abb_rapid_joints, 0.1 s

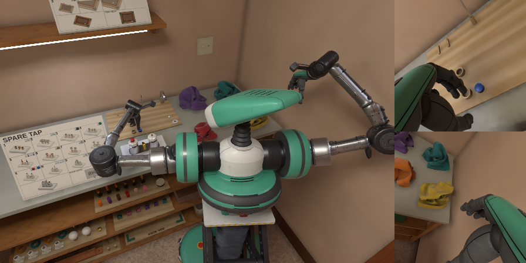R joints 47 117 21 122 124 -92 38, 301 -282 387, 0 0 -100, 100 0 0, 96, tips 15 -12 123, 21 106 124, 4 106 125, -13 107 122, -28 104 102. L joints 105 97 -91 113 66 -68 45, 472 486 93, -2 0 -100, -90 -43 2, 33, tips 15 -22 124, 24 -71 125, 6 -71 125, -10 -40 66, -21 -39 59. Torso joints 210. Base. Camera -545 193 920, 75 -4 -66, -5 -100 0
T_ROB_R: MoveAbsJ [46.7,116.8,21.0,122.0,123.5,-92.1,37.6], vmax, fine, tool0;
T_ROB_R: g_MoveTo 96.0;
T_ROB_R: Set_thumb [15.0,-12.1,123.1];
T_ROB_R: Set_index [21.1,105.7,124.2];
T_ROB_R: Set_middle [4.0,106.3,125.3];
T_ROB_R: Set_ring [-12.5,106.7,121.6];
T_ROB_R: Set_little [-28.2,104.4,102.2];
T_ROB_L: MoveAbsJ [104.8,96.9,-90.9,112.5,66.0,-67.9,45.4], vmax, fine, tool0;
T_ROB_L: g_MoveTo 33.4;
T_ROB_L: Set_thumb [14.7,-22.3,124.2];
T_ROB_L: Set_index [23.7,-70.7,125.4];
T_ROB_L: Set_middle [6.2,-70.8,125.0];
T_ROB_L: Set_ring [-9.9,-40.3,65.9];
T_ROB_L: Set_little [-21.5,-38.6,59.1];
Set_torso [210.4];
Set_base [0.0,0.0,0.0];

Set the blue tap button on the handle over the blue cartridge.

T_ROB_R: MoveAbsJ [46.8,116.7,21.0,122.0,123.6,-92.2,37.5], vmax, fine, tool0;
T_ROB_R: Set_thumb [14.9,-12.0,123.1];
T_ROB_L: MoveAbsJ [102.1,90.3,-92.4,106.6,62.3,-65.5,50.9], vmax, fine, tool0;
T_ROB_L: Set_thumb [14.8,-22.4,124.2];
T_ROB_L: Set_index [23.8,-70.6,125.4];
T_ROB_L: Set_middle [6.2,-71.0,124.9];
T_ROB_L: Set_ring [-10.0,-40.4,65.6];
T_ROB_L: Set_little [-20.8,-38.8,59.4];
Set_base [0.1,0.2,0.0];
